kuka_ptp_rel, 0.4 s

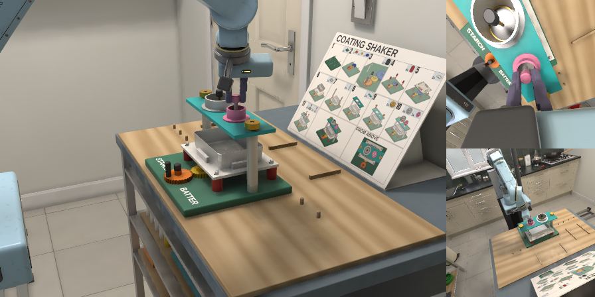R joints 14 33 16 93 -6 58 -93, 612 21 1072, 9 27 -96, 94 -34 0, 16. Torso joints 579. Camera 201 -891 1367, 36 85 -38, 92 -40 -2

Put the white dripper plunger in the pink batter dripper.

PTP_REL {A1 -0.02, A2 0.50, A3 0.02, A4 0.43, A5 0.30, A6 -1.08, A7 0.18}
GRIP(0.0)
